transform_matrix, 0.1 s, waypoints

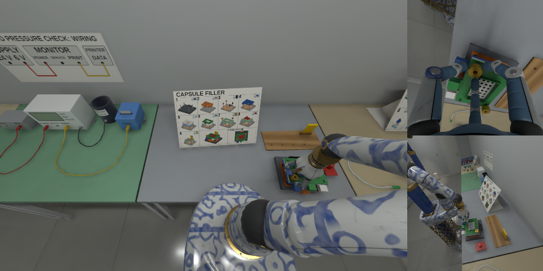R 252 -235 106, 1 0 -100, 98 -22 1, 36, tips 0 -26 147, 23 13 147, -23 13 147. Base. Head 0 55. Camera 12 151 752, 57 0 -82, 0 -100 0
matrix: 0.218 0.976 0.005 0.252 0.976 -0.218 -0.003 -0.235 -0.002 0.006 -1.000 0.106; gripper: 0.036; thumb: 0.000 -0.026 0.147; index: 0.023 0.013 0.147; middle: -0.023 0.013 0.147
base: 0.000 0.000 0.000
head: -0.002 0.960

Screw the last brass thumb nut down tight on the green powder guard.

matrix: 0.252 0.968 0.005 0.253 0.968 -0.252 -0.003 -0.234 -0.002 0.005 -1.000 0.106; gripper: 0.022; thumb: 0.000 -0.018 0.147; index: 0.016 0.010 0.147; middle: -0.016 0.009 0.147
base: 0.000 0.001 0.000
head: 0.007 0.954
